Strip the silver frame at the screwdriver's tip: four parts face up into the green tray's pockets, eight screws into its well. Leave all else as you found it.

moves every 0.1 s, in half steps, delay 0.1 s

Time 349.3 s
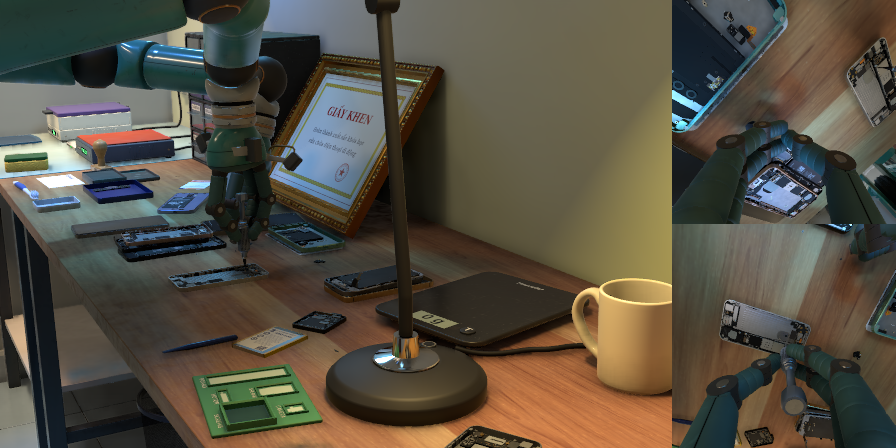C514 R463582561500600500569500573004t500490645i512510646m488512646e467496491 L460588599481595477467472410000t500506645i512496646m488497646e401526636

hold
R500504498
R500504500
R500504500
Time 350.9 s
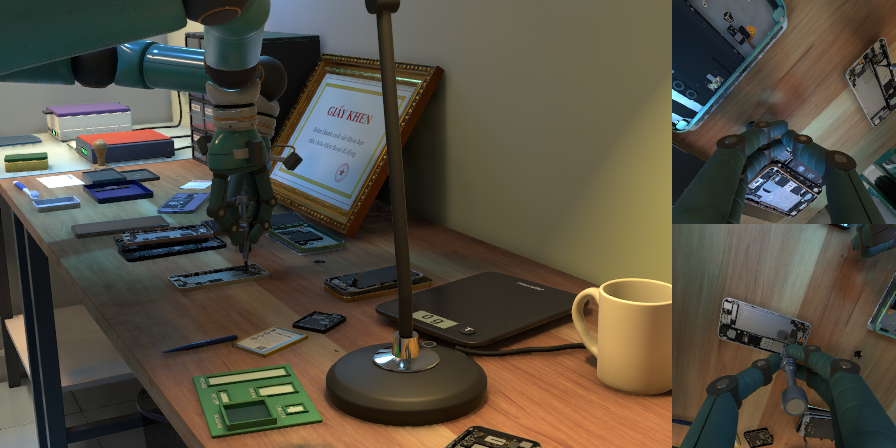C514 R464583560500600500569500573004t500490645i512510646m488512645e468497491 L460588599481595477466472410000t500506645i512496646m488497646e401526635

hold
R500500500
R500498500
R500498500t500517492i500489496m500484493
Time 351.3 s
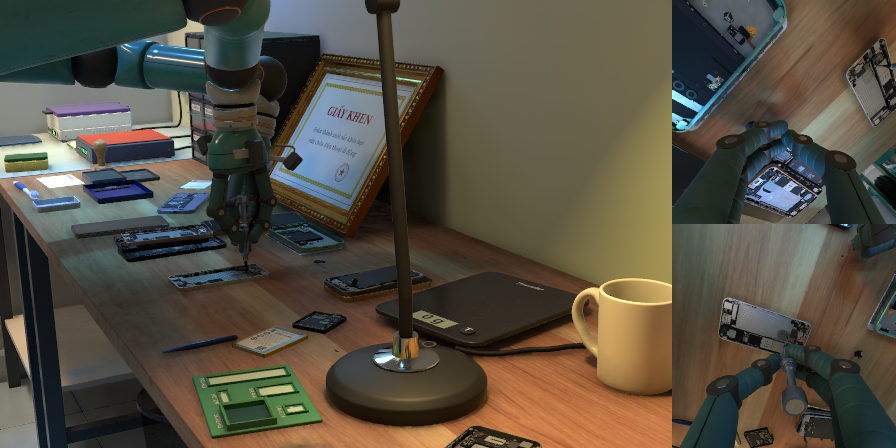C514 R464582560500600500569500573004t500490645i512510646m488512645e468497491 L460588599481595477467472410000t500506645i512496646m488497646e401526635

Rt500513494i500492497m500487495
hold
R500502500
R500504500
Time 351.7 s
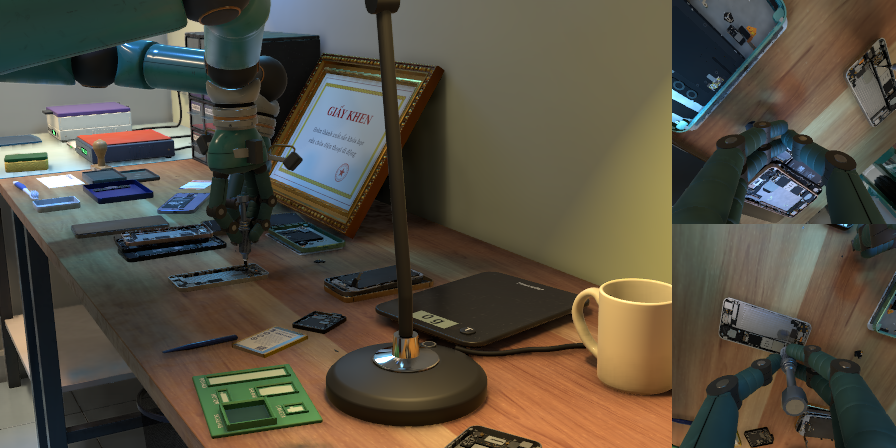C514 R464582560500600500569500573004t500490645i512510646m488512646e468497491 L460588599481595477466472410000t500506645i512496646m488497646e401526635

hold
R500504498t500515493i500490496m500485494
Rt500517491i500489495m500483493
Rt500519490i500487494m500482492
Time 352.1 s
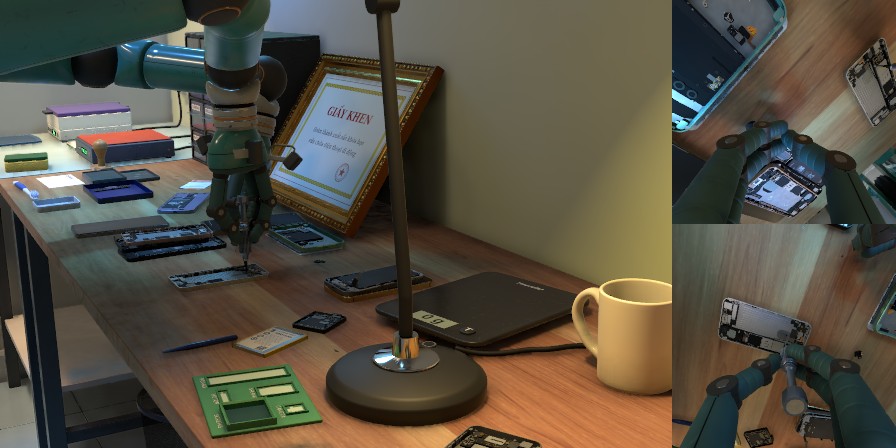C514 R464582560500600500569500573004t500490645i512510646m488512646e468497491 L460588599481595477466472410000t500506645i512496646m488497646e401526635

R500504500
hold
hold
hold
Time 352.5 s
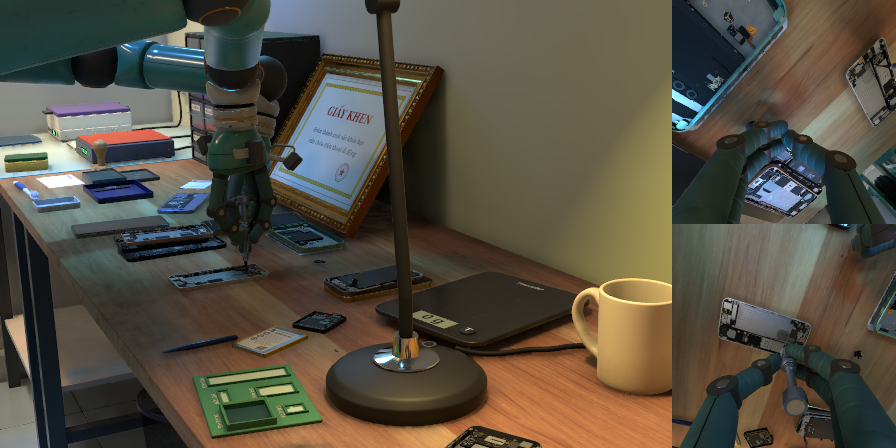C514 R464582560500600500569500573004t500490645i512510646m488512646e468497491 L460588599481595477467472410000t500506645i512496646m488497646e401526635

hold
hold
hold
hold
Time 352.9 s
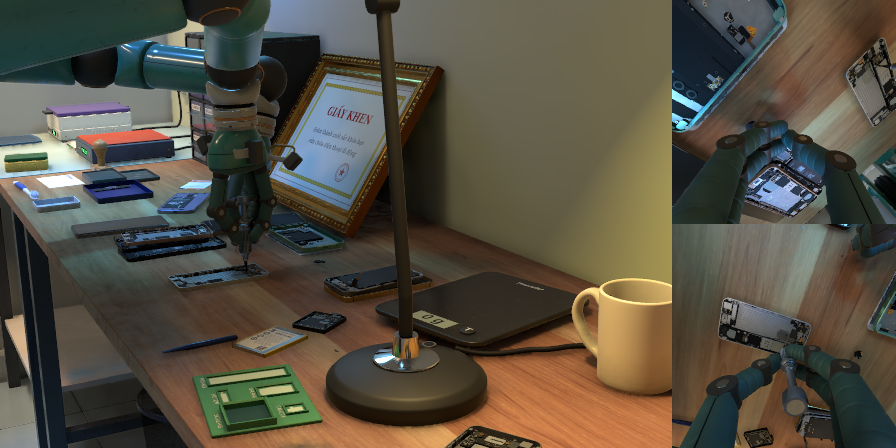C514 R464582560500600500569500573004t500490645i512510646m488512646e468497491 L460588599481595477466472410000t500506645i512496646m488497646e401526635

hold
hold
R500504498500470500500
R500504498500438500500
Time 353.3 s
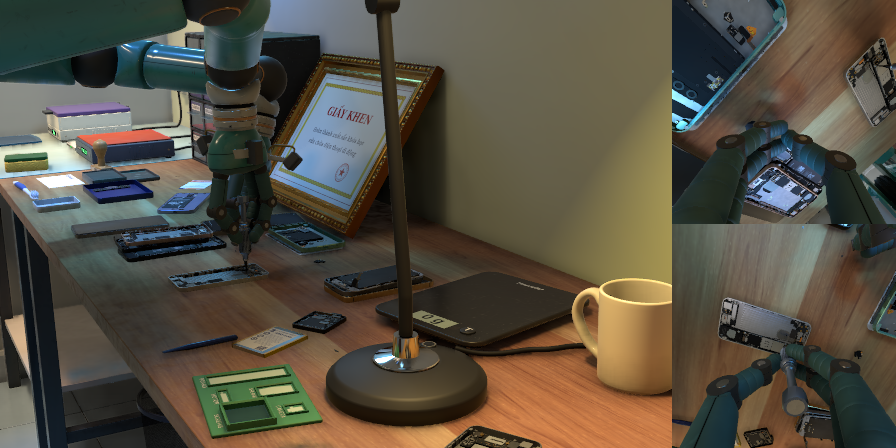C514 R464582560500600500562500578004t500490645i512510646m488512646e468497491 L460588599481595477466472410000t500506645i512496646m488497646e401526635

R501504496498416500500e502506498
R501504496498402500500
R502504498500396500500
R504504497500394500500e503512493
